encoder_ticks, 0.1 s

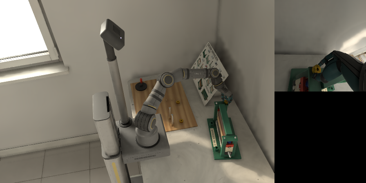R joints -53 57 -50 66 6 59 73, 595 154 939, 0 0 -100, 63 -78 0, 14, tips 12 22 105, 13 59 105, 6 37 53. Torso joints 540. Base. Camera 13 -1085 2283, 2 74 -67, 98 -13 -12
1439,2696,1475,2799,2111,2715,2877,14,12,22,105,13,59,105,6,37,53,540,0,0,2048

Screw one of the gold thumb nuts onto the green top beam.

1440,2690,1473,2793,2109,2726,2874,20,13,16,105,13,63,105,6,37,53,540,0,0,2048
